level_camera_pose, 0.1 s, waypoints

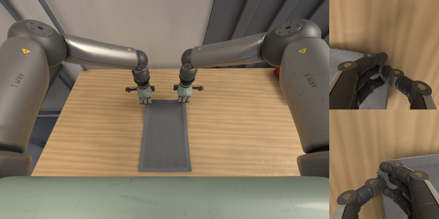R 104 641 481, 0 100 9, 2 9 -100, 0, tips 0 -5 143, 23 2 145, 0 12 148, -23 2 144. L -105 644 474, 0 100 8, 0 -8 100, 1, tips 0 6 143, 23 -4 145, 0 -13 148, -23 -5 144. Base. Head 0 57. Camera 1507, 0 84 54, 100 0 0
R526660370500600509502509400000t500500500i500500500m500500500r500500500 L474661368500600508500492600001t500500500i500500500m500500500r500500500 B500500500 E500500

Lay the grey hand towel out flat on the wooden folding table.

R526665376500600507501507400001t500506497i500501500m500491496r500501500 L473666374500600503500497600000t500494497m500509497r500499501 B500501500 E498500
